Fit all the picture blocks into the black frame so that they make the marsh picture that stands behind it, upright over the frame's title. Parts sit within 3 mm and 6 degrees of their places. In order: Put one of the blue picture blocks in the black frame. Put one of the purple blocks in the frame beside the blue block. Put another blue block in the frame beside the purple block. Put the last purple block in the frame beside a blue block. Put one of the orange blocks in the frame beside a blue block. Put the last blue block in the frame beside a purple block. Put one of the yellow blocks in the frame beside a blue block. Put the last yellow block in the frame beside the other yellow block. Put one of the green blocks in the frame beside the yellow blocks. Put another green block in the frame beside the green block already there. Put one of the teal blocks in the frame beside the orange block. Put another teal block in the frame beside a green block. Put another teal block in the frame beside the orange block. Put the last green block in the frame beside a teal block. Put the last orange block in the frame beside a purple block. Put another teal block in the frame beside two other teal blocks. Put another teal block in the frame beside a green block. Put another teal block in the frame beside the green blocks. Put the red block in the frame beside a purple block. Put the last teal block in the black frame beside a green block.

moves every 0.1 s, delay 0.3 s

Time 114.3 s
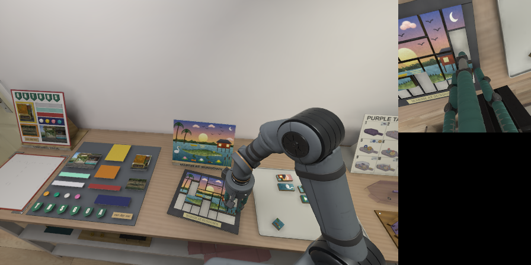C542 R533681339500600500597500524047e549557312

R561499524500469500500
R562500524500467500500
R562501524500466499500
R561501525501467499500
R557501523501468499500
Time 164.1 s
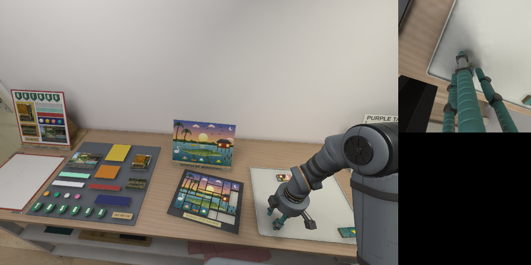C542 R575685323500600500543500590050e576556302

R500500500
hold
hold
hold
R500500500500500500496
hold
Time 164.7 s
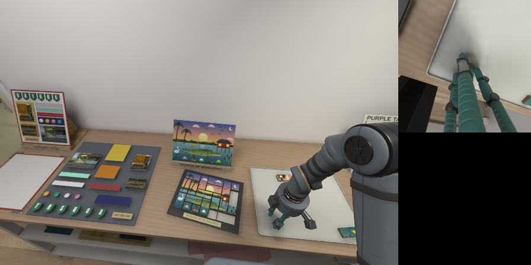C542 R575685323500600500543500590041e576556302

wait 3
R500493500
R498485500500499500500
R487478501500496500500e495488482
R473475503500492500500e487488480
R455480505500488500500e478492489
R442489506499485500500
R435496508499484500500
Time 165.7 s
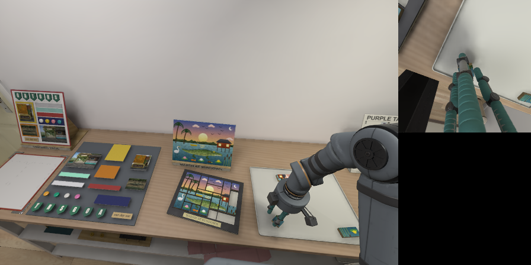C542 R571678323500600500539500592041e574553297

R434499508499483501500
R434500507500483501500
R434501507500482501500
R438503507500483501500
R444505507500484501500
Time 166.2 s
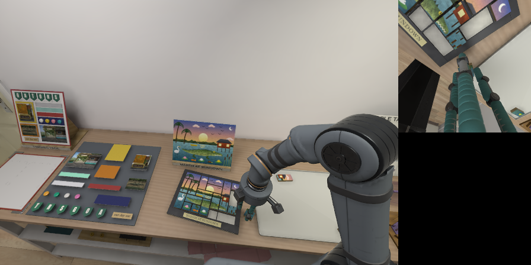C542 R539673328501600500511500599041e558551298

R456508505500486501500
R468512504500489501500
R482514502500493502500
R494512501
R501507500
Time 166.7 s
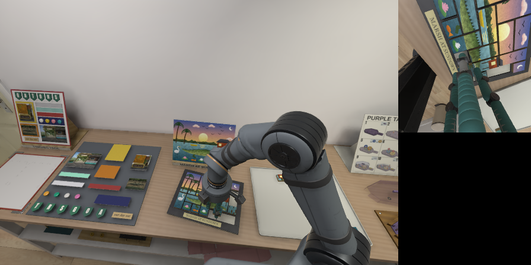C542 R510676332501600499482501598041e538556307

R501502500501500500500
hold
hold
R500503500
R500506500
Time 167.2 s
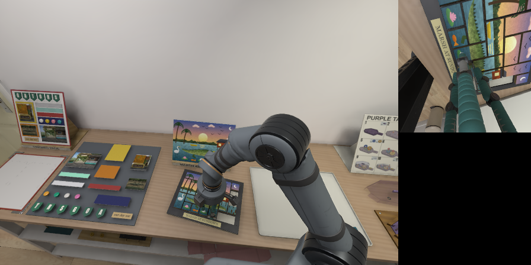C542 R507680333500600500478500598041e533559309

R500507500
R500505500
R500503500
R500502500500500500510
R500501500500500500506
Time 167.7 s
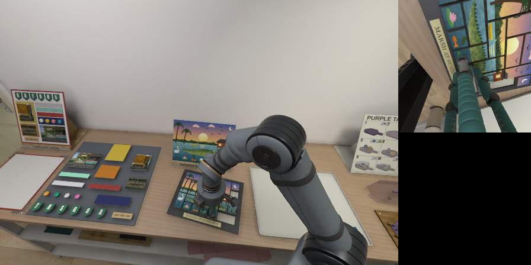C542 R507683332500600500478500598041e532560310

hold
hold
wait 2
R500494500
R503487501500501500540
R514485507500505500540
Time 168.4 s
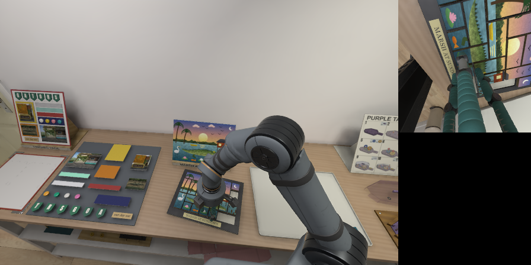C542 R507683333500600500478500598047e532561310

R529487515500511500540
R543491523500515500540
R551495527499516500535
R555499529500518500500
R555500529500520500500
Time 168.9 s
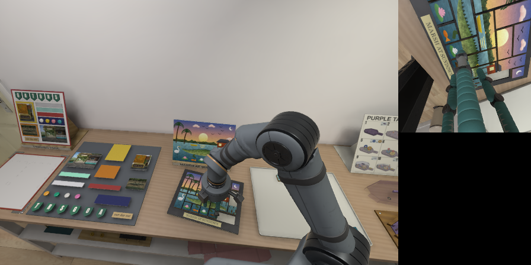C542 R513678336500600500486500599059e539557309

R555500529500521499500
R556500530500522499500
R556500530501523499500e532509510
R556500530501523499500e532511509
R556500529501523499500
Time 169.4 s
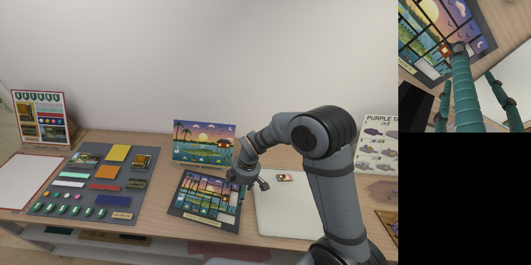C542 R542676350499600499520501598094e556557315

R555500530501522499500
R554501530501521499500
R554501529501521499500
R551502527501519499500
R546504525500517499500
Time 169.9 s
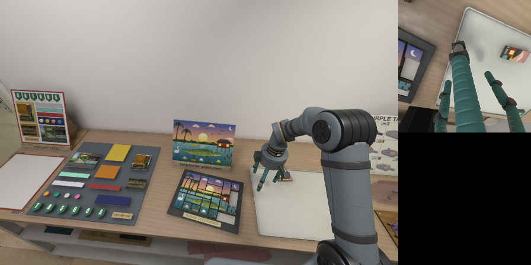C542 R573676365499600499560501580094e574563322

R537508521500515499500
R527511516501513499500
R514512508501508499500
R504511503501503499500
R499507501
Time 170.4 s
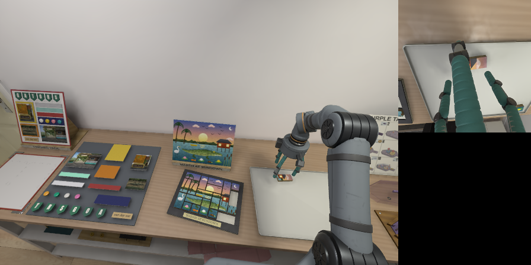C542 R601679378499600499585502553094e589574331

hold
hold
hold
R501504501
R501508502
